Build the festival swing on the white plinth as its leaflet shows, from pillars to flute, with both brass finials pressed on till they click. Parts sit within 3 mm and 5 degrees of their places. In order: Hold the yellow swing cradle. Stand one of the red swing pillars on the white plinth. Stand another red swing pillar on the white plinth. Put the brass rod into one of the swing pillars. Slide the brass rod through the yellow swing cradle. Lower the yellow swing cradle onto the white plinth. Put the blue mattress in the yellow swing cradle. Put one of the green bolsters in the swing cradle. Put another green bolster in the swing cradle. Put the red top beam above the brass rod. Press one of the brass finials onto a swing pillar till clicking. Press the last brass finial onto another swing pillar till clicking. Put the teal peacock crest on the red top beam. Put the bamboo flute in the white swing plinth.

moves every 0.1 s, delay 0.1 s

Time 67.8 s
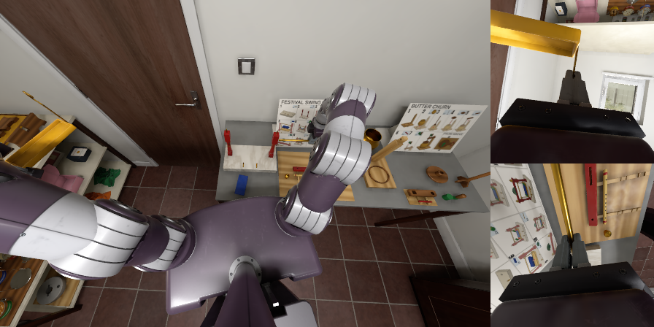C563 R585678375502600500495500400009e565574328 L325598304424556533461500408003e426534261

R497499499
R494499500
R492498500
R492498499
R493498499
R494499499
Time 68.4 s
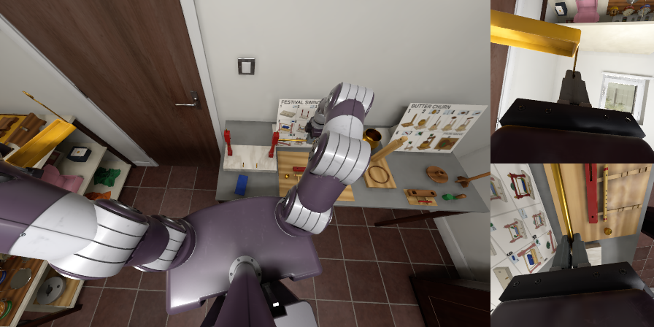C563 R582678375502600500495500400009e563573328 L325598304424556532461500408003e426534261

R495499499
R496499499
hold
hold
hold
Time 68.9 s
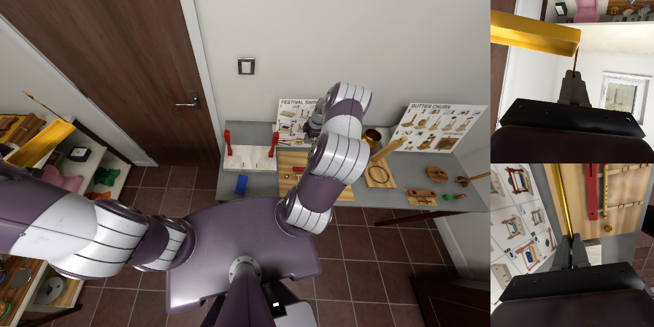C563 R580678375502600500495500400009e562573328 L325598304424556533461500408003e426534261

hold
hold
R500499498
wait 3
R500497499500500499500
R498496499
R490496500500500499500
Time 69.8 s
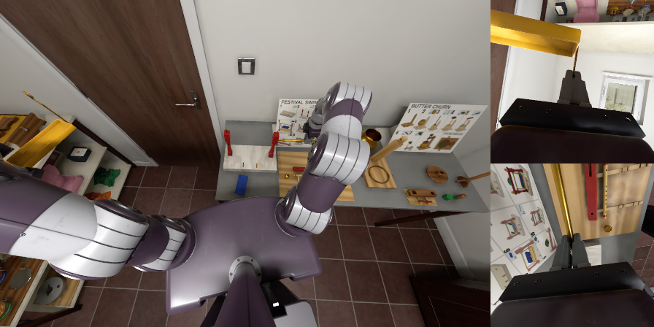C563 R580678375503600500495500400009e561573328 L325598304424556533461500408003e426534261

R481497500500500499500
R473498501500500499500
R468499501
R466500501
R465500501
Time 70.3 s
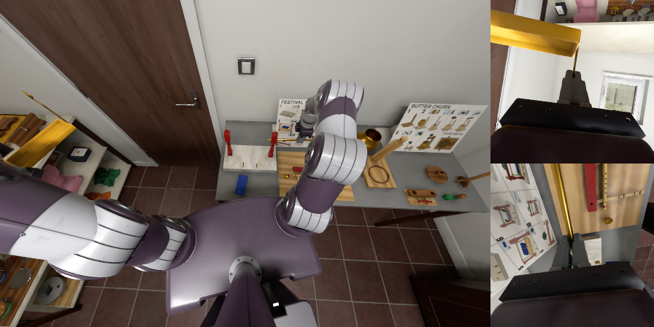C563 R567677376504600500495500400009e553571328 L325598304424556532461500408003e426534261

R466500500
R466500501
R468500501
R471500501
R477499500
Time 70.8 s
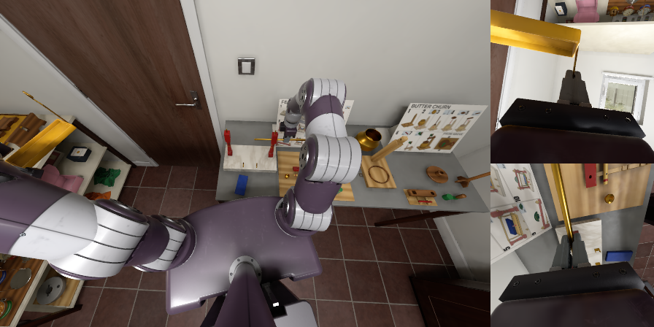C563 R550678377504600500495500400009e544571329 L326598304424556532461500408003e426534261

R483499500
R492499500
hold
hold
hold
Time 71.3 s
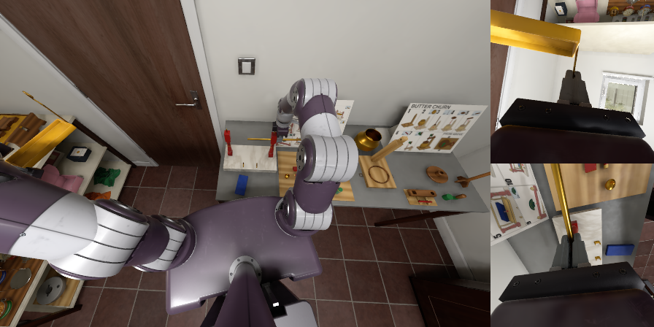C563 R544678377504600500495500400009e542571330 L326598304424556533461500408003e426534261

R501499499500500500540
R500499499500500500540
R500499499500500500540
R501499498500500500523
hold
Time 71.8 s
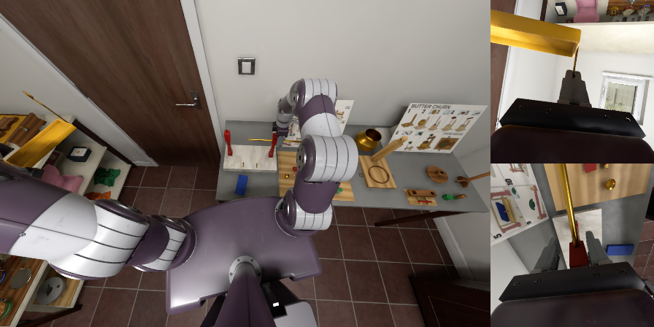C563 R544678377504600500495500400069e541571330 L326598304424556533461500408003e426534261

hold
hold
R500495500
R499490500
R492487500501500502500
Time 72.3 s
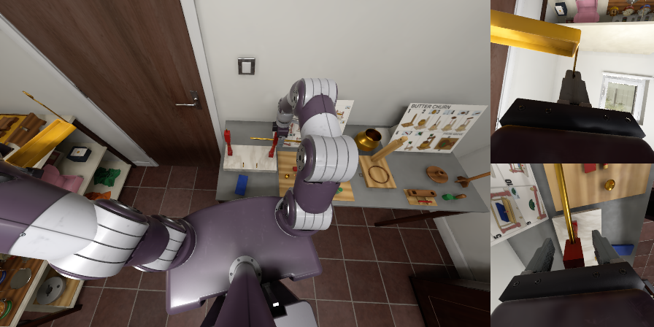C563 R544678377504600500495500400070e541570329 L326598304424556533461500408003e426534261

R483489499501500505500
R471492500500500508500
R463496500500500510500
R460498501500500511500
R462500501501500510500
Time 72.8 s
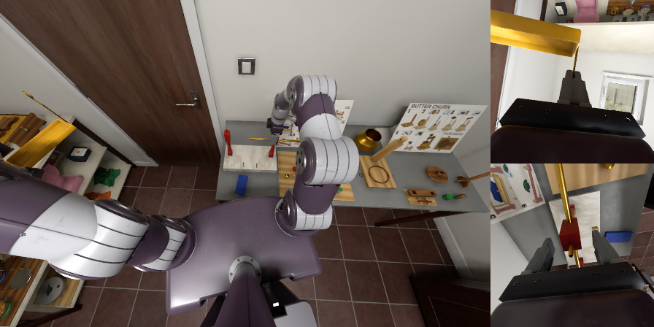C563 R530673377493600501495500400070e537568328 L325598304424556533461500408003e426534262

R470507500501500508500
R480515500500500506500
R490517499
R496514499
hold
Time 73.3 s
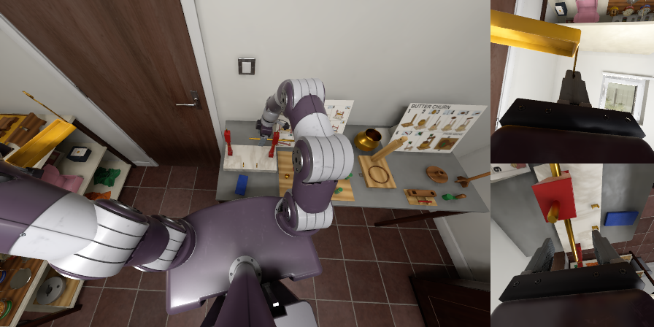C563 R519678378483599500495500400070e535571330 L326598304424556533461500408003e426534261

R501501499501500500500
hold
hold
hold
hold
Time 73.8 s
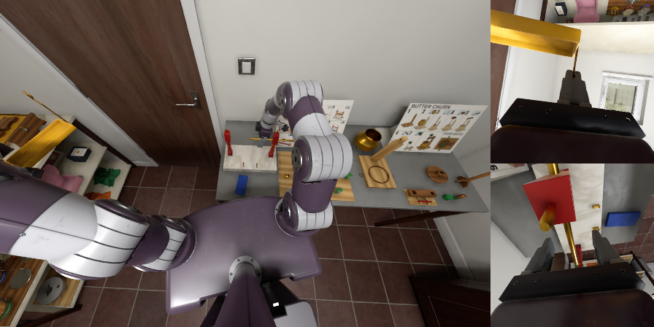C563 R518680378483599501495500400070e534572331 L326598304424556533461500408003e426534261

R501500500
hold
R502499500
hold
hold
hold
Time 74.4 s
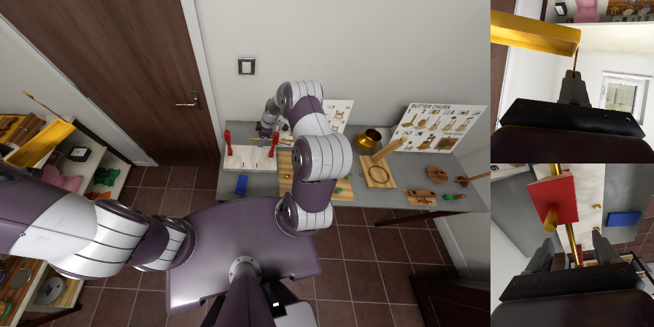C563 R518680378483599501495500400070e534573331 L326598304424556533461500408003e426534261

R500500499500500500460
R500500499500500500460
R501499499500500500460
R501499499500500500470
hold
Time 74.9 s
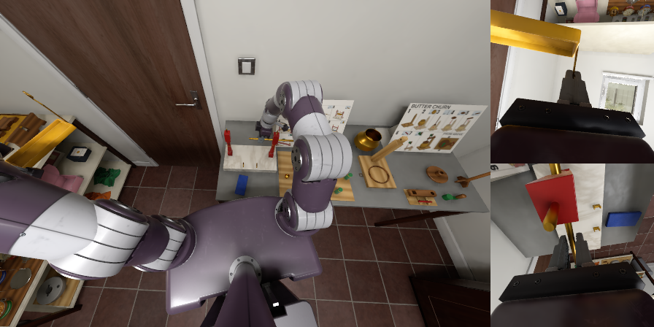C563 R518680378483599501495500400009e534573331 L326598304424556533461500408003e426534261

R501499499
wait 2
R500500499
R499500499500500499500
R497500498500499498500
R494501499500499497500
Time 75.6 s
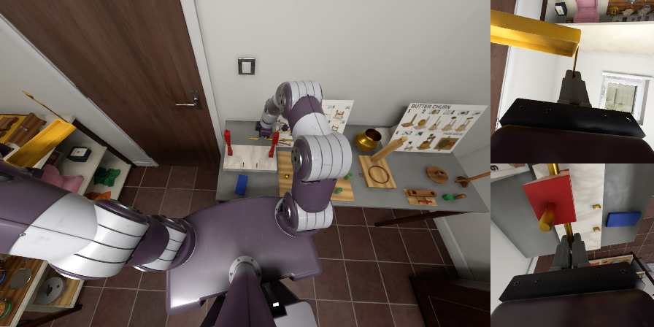C563 R518680378484599501495500400009e533573331 L326598304424556533461500408003e426534261

R487501499500500497500
R479500500
R473500501
R471500501
R471500501
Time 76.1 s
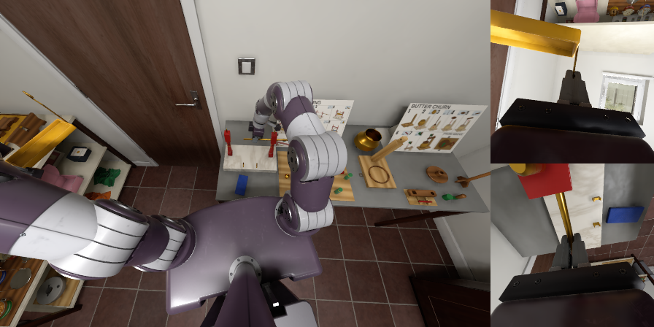C563 R509681378487599501495500400009e528574331 L326598304424556532461500408003e426534261

R472499500
R478499500
R486498500
R496497499
R502495500500500501500
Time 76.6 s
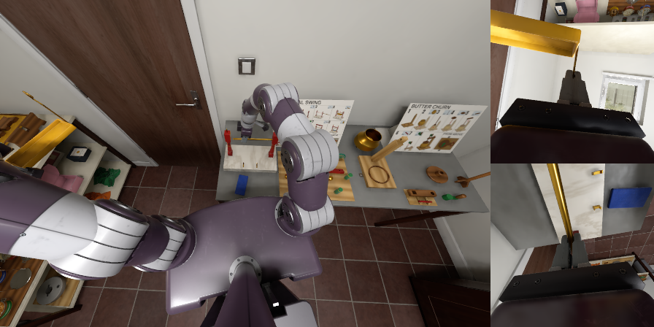C563 R496681378487599501495500400009e521576331 L326598304424556532461500408003e426534261

R505494499
R505495499500500500500
hold
hold
hold
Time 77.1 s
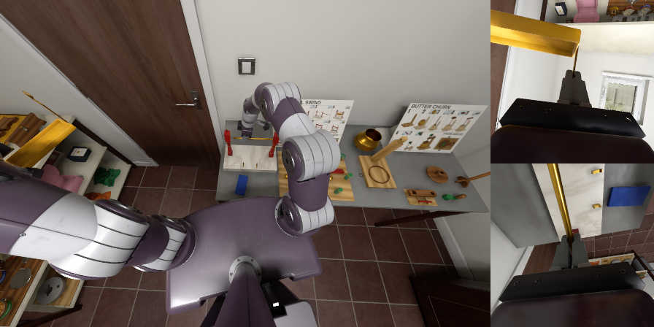C563 R497680379485599501495500400009e522575331 L326598304424556533461500408003e426534261

hold
hold
R502497498
hold
hold
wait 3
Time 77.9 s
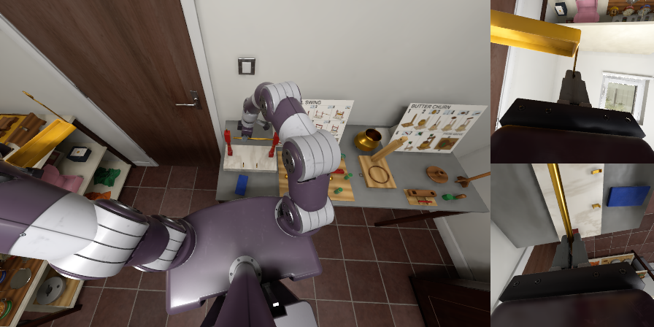C563 R497679378485599501495500400009e522574331 L326598304424556533461500408003e426534261

hold
R502499498500500498500
hold
R502499499500500498500
R502499499500500498500
hold
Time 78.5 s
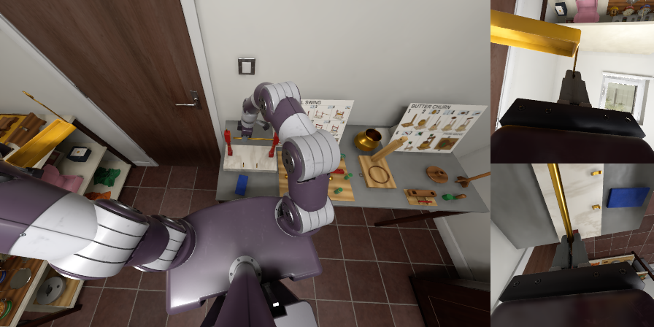C563 R497680378487599501495500400009e522575331 L326598304424556533461500408003e426534261

hold
hold
R501498499500500498500
hold
R502498499500499498500
hold
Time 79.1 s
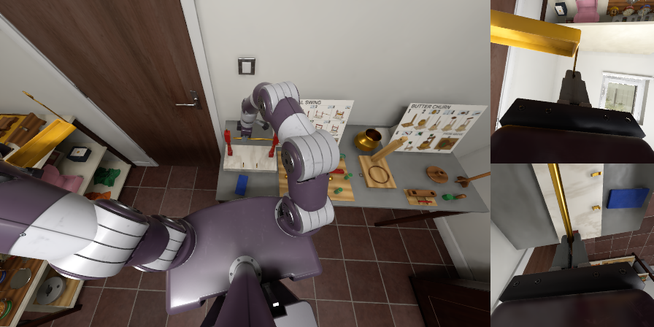C563 R497679378488599500496500400009e521575331 L326598304424556533461500408003e426534261

hold
hold
R502499500500501499500
hold
R501499499
R500498499
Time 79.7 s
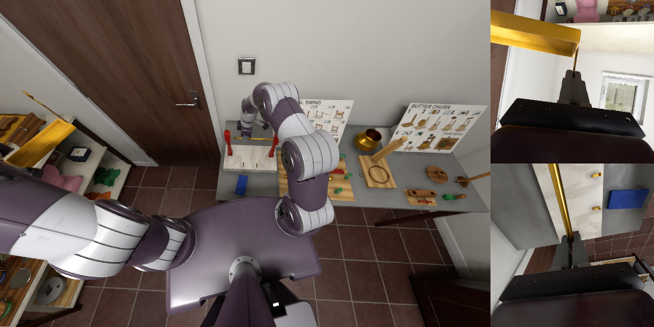C563 R497680379489599500495500400009e521575331 L326598304424556533461500408003e426534261

R500497499
R500496499
R500498499
R500500499
R500502499
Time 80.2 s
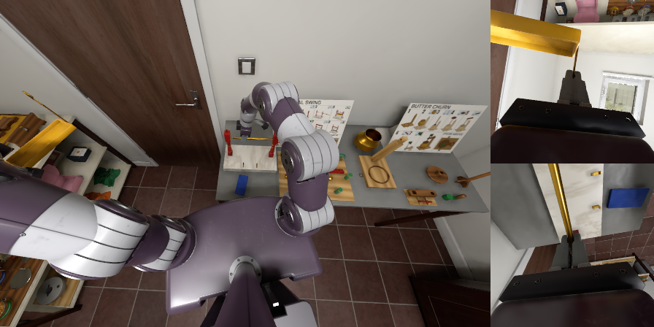C563 R497679379489599500495500400009e521575331 L326598304424556533461500408003e426534261

R500502499
R499500499
R499497499
R499495499
R500495499
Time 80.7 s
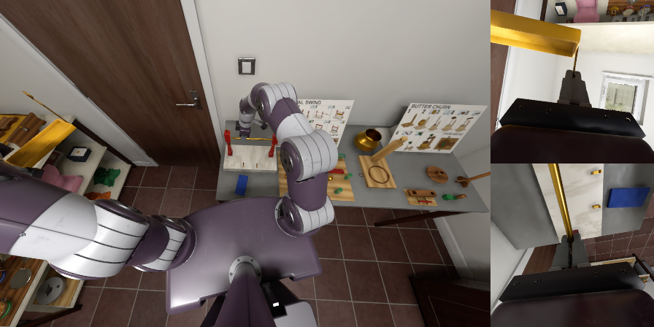C563 R496679378489599500495500400009e520575331 L326598304424556532461500408003e426534261

R500498499
R500501499
R500502499
R500502499
R500499499
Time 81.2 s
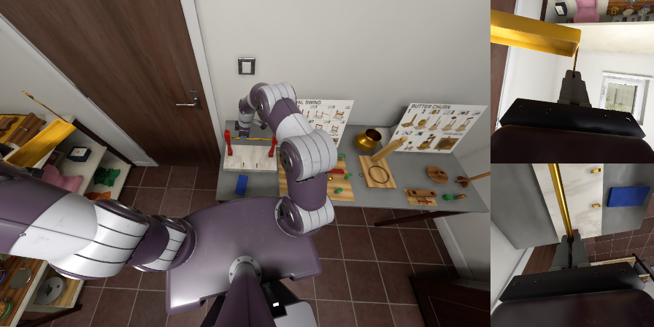C563 R495680378490599500495500400009e519576331 L326598304424556533461500408003e426534261

R499497499
R500496500
R500496500
R500498500
R499500499
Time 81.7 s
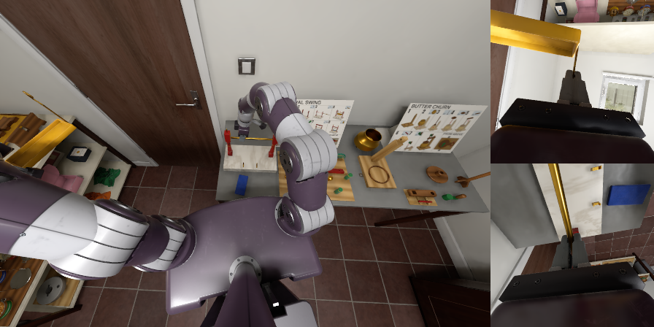C563 R494679379489599500495500400009e519575331 L326598304424556533461500408003e426534261

R500502499
R500501499
R500500499
R499497499
R499496499
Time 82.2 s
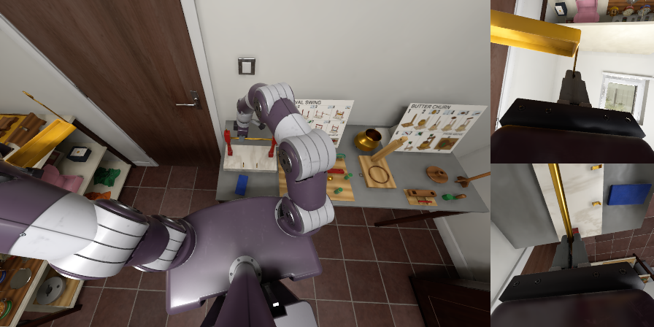C563 R493680379490599500495500400009e518576331 L326598304424556533461500408003e426534261

R500496499e500501497
R500498499
R500500499
R500501499
R500501499
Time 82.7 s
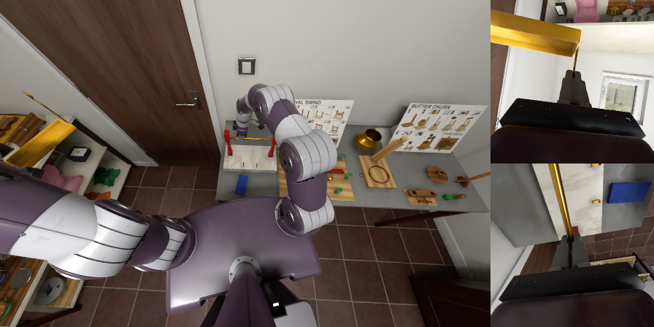C563 R492680379489599500495500400009e518576331 L326598304424556533461500408003e426534261

R500500499
R500498499
R499496499
R499496499
R500498499
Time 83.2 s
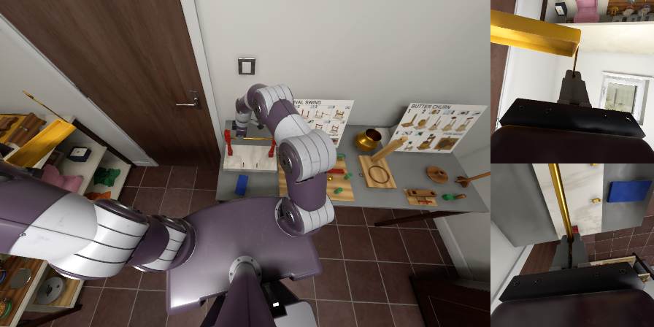C563 R491679379489599500495500400009e518576330 L326598304424556532461500408003e426534261

R500500499
R500501499
R500501499
R500499500
R501498500
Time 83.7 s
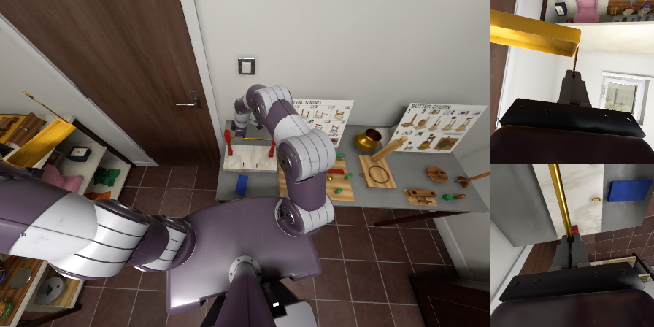C563 R491680379489599500495500400009e517577331 L326598304424556533461500408003e426534261

hold
R501498499
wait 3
R501498499
R500497499
R499496499
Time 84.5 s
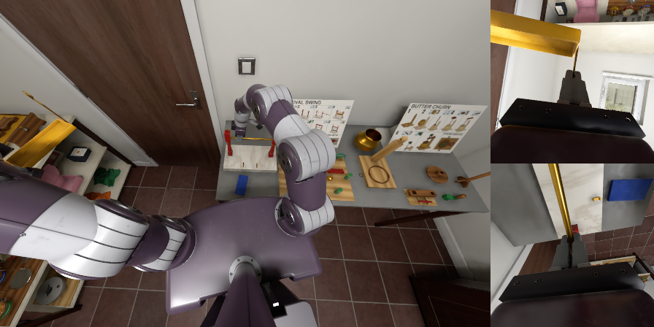C563 R490679379489599500495500400009e517577331 L326598304424556533461500408003e426534261

R500498499
R500500500
R500502499
R500501499
R500500499
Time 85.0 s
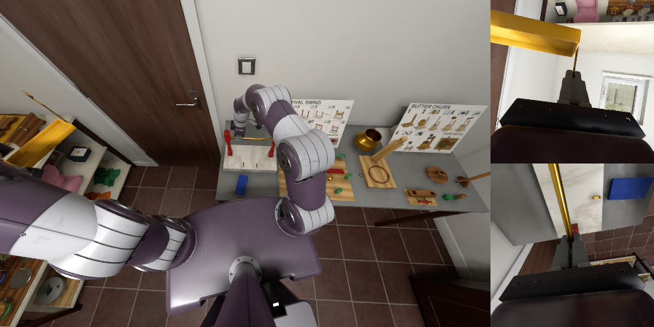C563 R490680379489599500495500400009e517577331 L326598304424556533461500408003e426534261

R500498499
R499496500
hold
R500498499
R500500499
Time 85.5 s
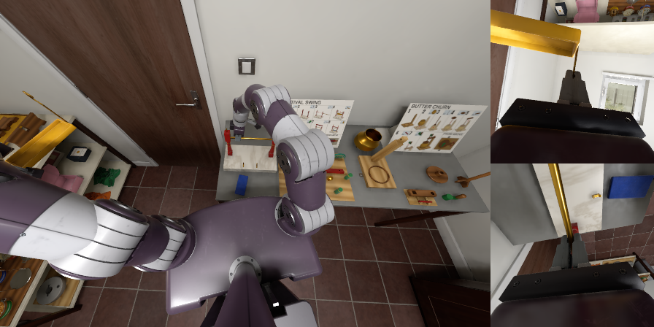C563 R489679379489599500495500400009e516577331 L326598304424556532461500408003e426534261

R500501499
R500501499
R499499499
R499498499
R500496500
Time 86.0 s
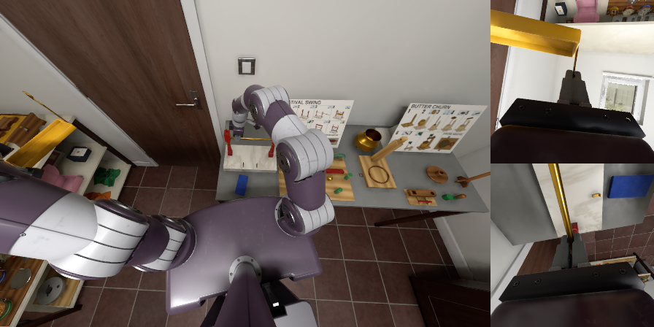C563 R488680379489599500495500400009e516578331 L326598304424556533461500408003e426534261

R500496499
R500498499
R500500499
R500501499
R500501499
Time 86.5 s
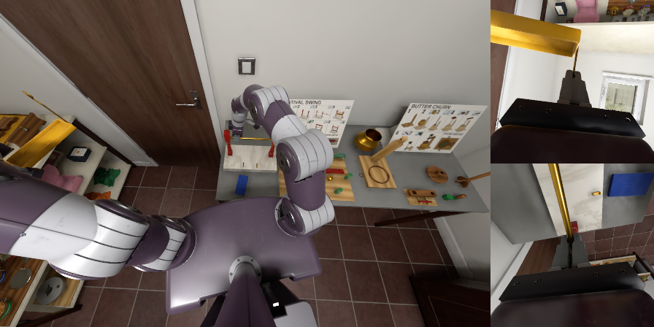C563 R487680379489599500495500400009e515578331 L326598304424556533461500408003e426534261

R500500499
R500498499
R500496499
R499496500
hold
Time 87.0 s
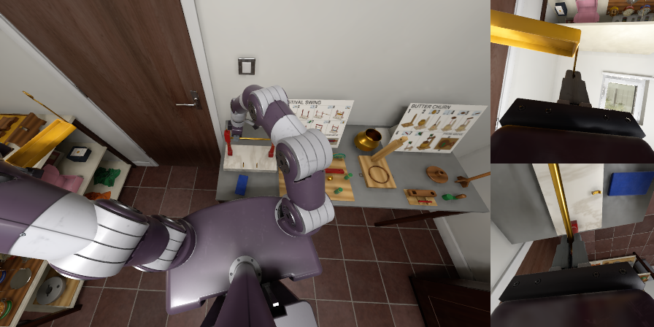C563 R486679379489599500495500400009e515577331 L326598304424556532461500408003e426534261

R500500499
R500501499
R500501499
R500500499
R500498499
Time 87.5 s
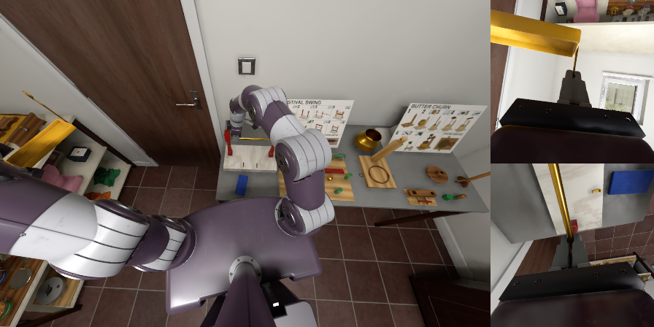C563 R485680379489599500495500400009e514578331 L326598304424556533461500408003e426534261

R500496499
R500496500
R500498499
R500500499
R500501499
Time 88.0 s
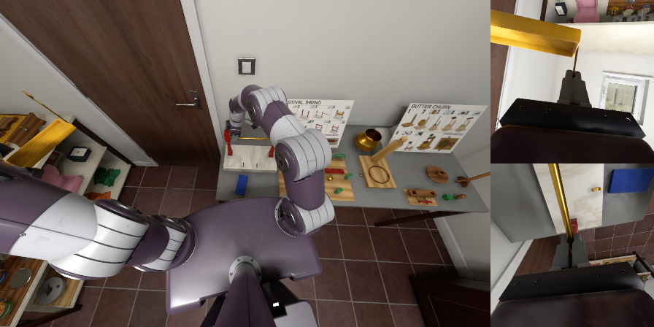C563 R485679379489599500495500400009e514578331 L326598304424556532461500408003e426534261

R500501499
R500499499
R501498499
hold
hold
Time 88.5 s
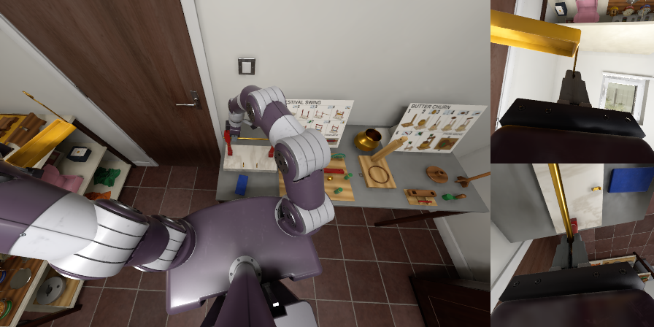C563 R484680379489599500495500400009e514578331 L326598304424556533461500408003e426534261

R501498499
hold
R501498499500500499531
L504502502500501500500
R502498499 L508507507501503500500
R504494499 L514516514501507500500
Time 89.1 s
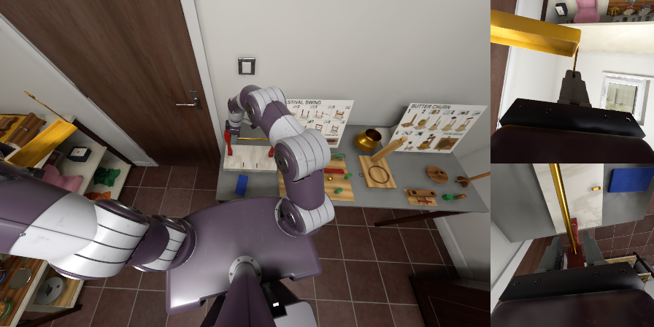C563 R484679379490599500495500400040e514578331 L327600306424556534459500409003e426534262

R507487499 L520524520501510500500
R513478497500502500500 L524531526501513500500
R519473493500504500500 L526534528501514500500
R524477486500509500500 L528536529500514500500
R528485480499513500500 L529536529500514500500
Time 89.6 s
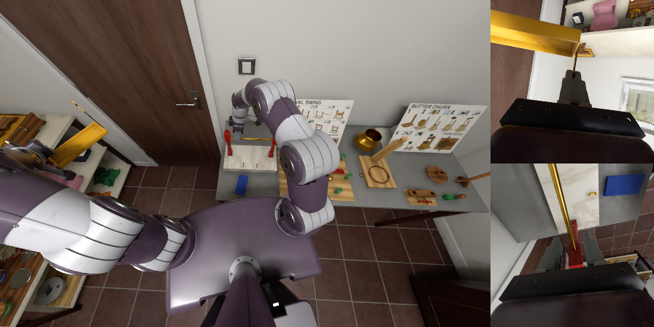C563 R491669376490599502489500401040e519569326 L338616319433555549441500419003e421537266

R532490476499517499500 L528536529501514500500
R535492474498519499500 L528536529501515500500e480513519
R536493473498519499500 L528536528501515500500
R536493473498519499500e518483480 L528535528500514500500
R535493472498519499500e518488476 L525533525500513500500e485521521
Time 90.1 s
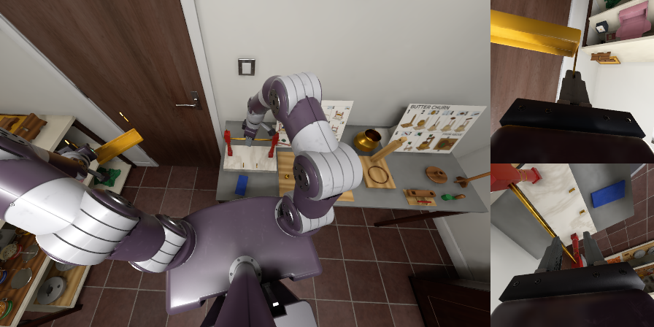C563 R506667365491600503461499408040e526561319 L350634332446555563424500435003e413543274

R536492472498520499500e518486477 L522528522501511500500e486518518
R536492472499520499500 L517519515501508500500e489513514
R536493472498520499500 L511512509500505500500e493509509
R535493472498519499500 L506505503500503500500e497504504
R535493472498519499500
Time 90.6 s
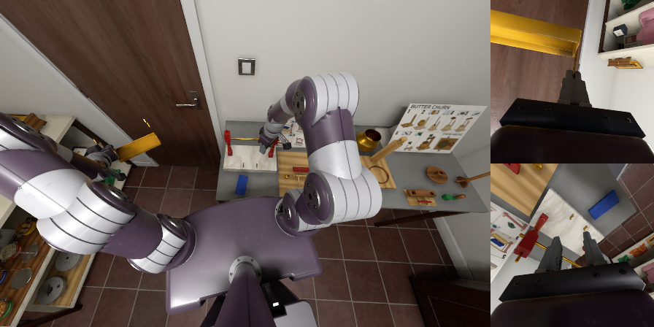C563 R526662350492600504429497430040e536551305 L358646342456555571415500447003e407552282

R535492472498520499500 L501498499
R536492472498520499500
R536493472498519499500
R535493472498519499500
R535492473498520499500
